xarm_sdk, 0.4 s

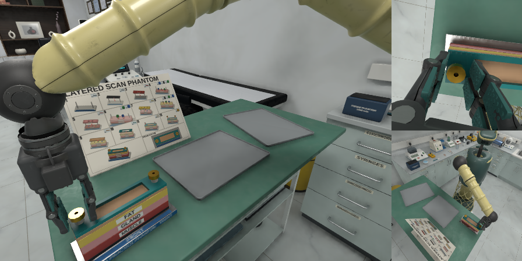R 747 275 129, 1 -1 -100, -41 -91 0, 34. Camera 404 385 431, 48 -75 -44, -85 -53 -2
arm.set_servo_cartesian([747.1, 275.5, 128.6, 179.9, -0.7, -24.5])
arm.set_gripper_position(259)

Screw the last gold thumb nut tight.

arm.set_servo_cartesian([747.0, 275.7, 128.8, 179.8, -0.3, 27.1])
